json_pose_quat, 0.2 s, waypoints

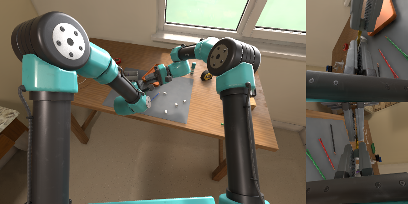R 679 -9 154, -18 96 -23, 20 27 94, 11. L 657 38 148, 94 -29 -20, -28 -27 -92, 4. Camera 48 -4 696, 66 -3 -75, -5 -100 0
{"right": {"position": [0.679, -0.009, 0.154], "rotation": [0.132, -0.026, -0.785, -0.605], "gripper": 0.011}, "left": {"position": [0.657, 0.038, 0.148], "rotation": [0.283, -0.558, 0.536, -0.567], "gripper": 0.004}}

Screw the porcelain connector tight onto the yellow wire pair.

{"right": {"position": [0.679, -0.008, 0.155], "rotation": [0.371, -0.347, -0.703, -0.497], "gripper": 0.000}, "left": {"position": [0.657, 0.036, 0.146], "rotation": [0.342, -0.515, 0.512, -0.596], "gripper": 0.000}}
